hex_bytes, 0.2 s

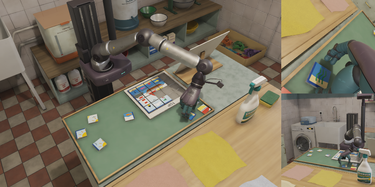R 205 905 767, -2 100 -2, -62 -2 -78, 57, tips 15 11 124, 24 83 125, 6 83 125, -10 41 66, -22 39 59. Base. Camera 950, -4 70 71, 100 5 0

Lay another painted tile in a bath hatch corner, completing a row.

7FE800857800800800676800800800800800800800800800800800800800800800800800800
